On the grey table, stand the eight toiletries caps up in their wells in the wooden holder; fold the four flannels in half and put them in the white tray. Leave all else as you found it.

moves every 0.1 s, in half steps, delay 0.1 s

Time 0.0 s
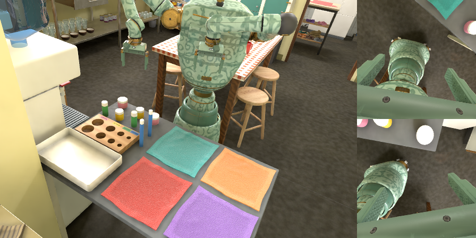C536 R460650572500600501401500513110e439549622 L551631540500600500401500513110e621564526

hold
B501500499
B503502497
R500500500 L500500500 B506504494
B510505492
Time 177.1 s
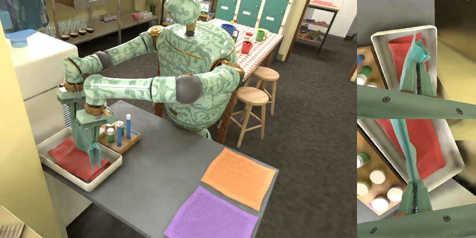C536 R413661464490599491423487437005e425630536 L441660430489599491423486437004e518594424

R502498499
hold
hold
hold
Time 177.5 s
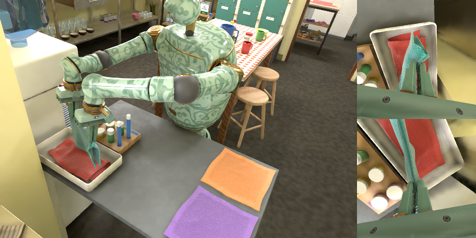C536 R413661464490599492423487437005e425630537 L440660430488599491423486438004e517594423

hold
L503498501500500500500
R501498502
hold
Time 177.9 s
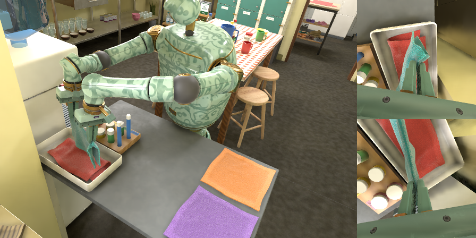C536 R412661464490599492423487437005e425630537 L440660430489599492423486437004e517594423

hold
hold
hold
hold
hold
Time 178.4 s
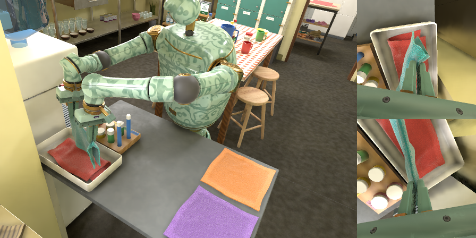C536 R412661464490599492423487438005e425630537 L440660430489599492423486437004e517594423

hold
R493498492498496501500 L497498497496496501500
R483498483495490504500 L493500492495490504500
R471500472492484507500 L490500489493484505500
R464500466491480510500 L486500486490480508500
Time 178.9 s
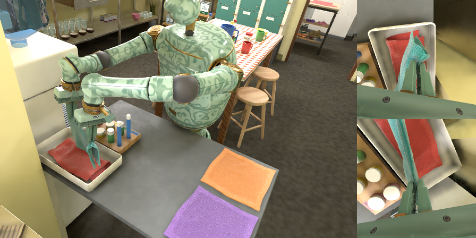C536 R411661462489599490425485435005e426631536 L439660429488599490426484435004e517594424

R460498461489478510500 L484498485488478509500
R461498459489476510500 L484498487488478509500
R464498460489476510500 L485500488488478509500
R467500461489478510500 L486502490490478508500
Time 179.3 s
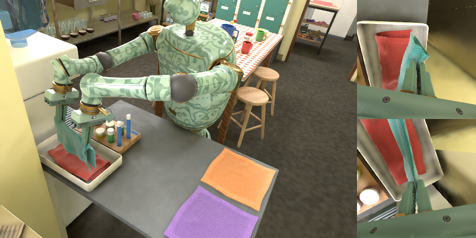C536 R402661454486597481438476426005e429629531 L436660426485597480438475426004e515594425

R470506464489480510500 L486508492490480508500
R474514469491482510500 L488514491492484507500
R484526480 L492526495496490506500
R494536489498496501500 L496536495499496503500
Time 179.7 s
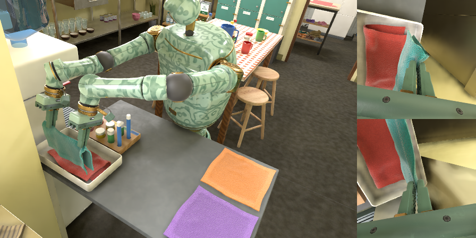C536 R396663447483595472451468419005e431627528 L433663424483594472451467419004e512596428

R499542498 L500544500
R503542503 L501542504502500499500
R506542511502500499500 L506542511504500499500
R511540517504500499500 L511540517504500499500
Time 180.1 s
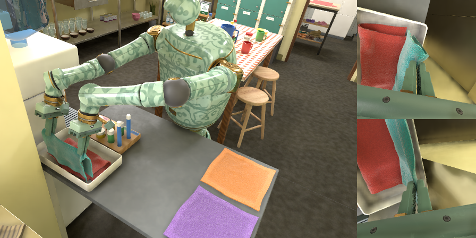C536 R395671446484594472452467419005e432630527 L432671424483594472452467419004e510601428

R513536523506500498500 L515536522504500499500
R516534526506500498500 L517534528505498496500
R519532527505500496500 L517534530507498495500
R517532530505500496500 L517532530507500495500
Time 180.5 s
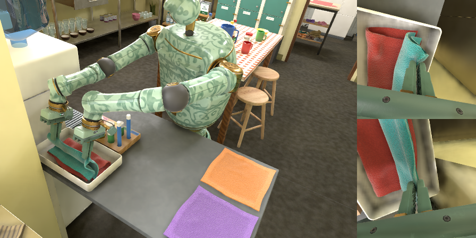C536 R397680450485596475452471417005e431636531 L435680428485596475452471418004e510605427

R517532530507500495500 L519532529508500497500
R517532530507500495500 L519532529508500497500
R517530530507500495500 L517532530507500495500
R518530532508500497500 L517530530507498495500
